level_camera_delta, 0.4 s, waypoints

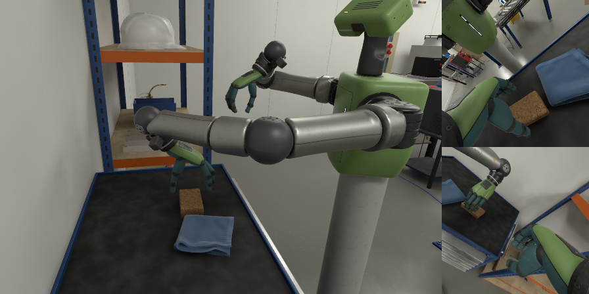R 77 230 987, -5 100 0, -97 -5 -24, 31, tips 15 24 124, 21 70 125, 4 70 125, -13 71 122, -28 73 109. L -72 397 722, 1 100 1, -98 1 -18, 89, tips 15 5 125, 21 -99 125, 4 -98 125, -13 -99 122, -28 -99 105. Camera 464, 1 35 93, 100 -3 0

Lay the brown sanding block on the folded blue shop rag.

R500500500500500500499t500500500i500500500m500500500r500500500l500500500 L499538499500501499490t500491501i500507501m500502500r500506500l500504503
